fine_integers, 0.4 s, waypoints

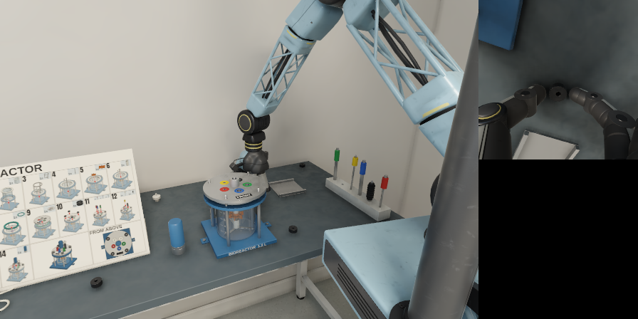R 646 271 25, 3 2 -100, 88 47 4, 32, tips 0 -30 176, 30 123 158, 0 26 178, -30 123 158. Base. Camera -278 473 535, 92 -15 -37, -18 -98 -4
64590,27108,2494,16078,26767,514,3207,0,-2960,17602,3034,12331,15831,0,2578,17822,-3034,12326,15836,0,0,0

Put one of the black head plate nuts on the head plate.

64625,27151,2299,16057,26749,589,840,0,-2224,17597,3034,12487,15756,0,1924,17820,-3034,12499,15750,-10,0,-2
